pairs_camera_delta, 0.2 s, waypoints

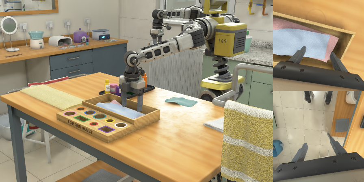R 135 -287 2094, -1 95 30, -42 27 -86, 75. L -20 66 1386, -1 95 31, 73 21 -64, 82. Base. Camera 553, 1 -95 -31

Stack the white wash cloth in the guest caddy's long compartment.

R: position x=+0 y=+0 z=+0 | L: position x=+0 y=-17 z=-5 rotation rx=+0.0 ry=+4.8 rz=+1.6
